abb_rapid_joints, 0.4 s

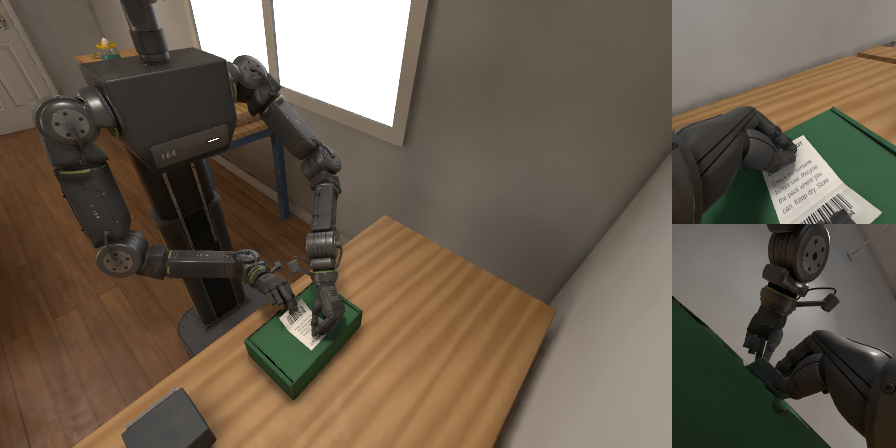R joints 11 11 -62 80 -90 -64 104, 498 -15 895, 87 -10 -49, 50 6 87, 0, tips 11 32 104, 19 41 105, 5 41 105, -9 36 47, -18 35 42. L joints 43 20 -64 76 35 -38 60, 581 -12 889, -3 -50 -87, -100 7 0, 0, tips 13 -34 104, 20 -41 105, 5 -39 103, -9 -35 51, -18 -33 46. Torso joints 837. Base. Camera 876 -273 1563, -52 55 -65, 72 70 3
T_ROB_R: MoveAbsJ [11.3,11.1,-62.4,79.6,-90.3,-63.9,104.2], vmax, fine, tool0;
T_ROB_R: g_MoveTo 0.0;
T_ROB_R: Set_thumb [11.4,32.1,103.8];
T_ROB_R: Set_index [19.1,41.0,105.1];
T_ROB_R: Set_middle [5.0,41.0,104.9];
T_ROB_R: Set_ring [-8.8,35.9,47.2];
T_ROB_R: Set_little [-18.3,34.9,42.5];
T_ROB_L: MoveAbsJ [42.6,20.2,-64.3,75.6,34.8,-38.4,59.8], vmax, fine, tool0;
T_ROB_L: g_MoveTo 0.0;
T_ROB_L: Set_thumb [12.8,-33.8,104.1];
T_ROB_L: Set_index [19.8,-41.1,105.3];
T_ROB_L: Set_middle [4.8,-38.9,102.8];
T_ROB_L: Set_ring [-8.7,-34.7,51.0];
T_ROB_L: Set_little [-17.9,-33.3,46.4];
Set_torso [837.5];
Set_base [0.0,0.0,0.0];

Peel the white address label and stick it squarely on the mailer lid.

T_ROB_R: MoveAbsJ [9.6,11.5,-57.6,88.7,-76.0,-58.3,87.8], vmax, fine, tool0;
T_ROB_R: g_MoveTo 1.2;
T_ROB_R: Set_thumb [11.3,28.9,103.8];
T_ROB_R: Set_index [19.9,43.9,105.6];
T_ROB_R: Set_middle [4.5,44.4,105.0];
T_ROB_R: Set_ring [-9.0,36.1,47.1];
T_ROB_R: Set_little [-18.0,34.9,42.4];
T_ROB_L: MoveAbsJ [42.3,20.0,-64.4,75.0,34.9,-37.9,59.6], vmax, fine, tool0;
T_ROB_L: Set_thumb [13.3,-38.0,102.9];
T_ROB_L: Set_index [19.3,-39.3,104.1];
T_ROB_L: Set_middle [4.9,-40.0,104.7];
T_ROB_L: Set_ring [-8.4,-34.5,51.2];
T_ROB_L: Set_little [-17.5,-33.3,46.3];
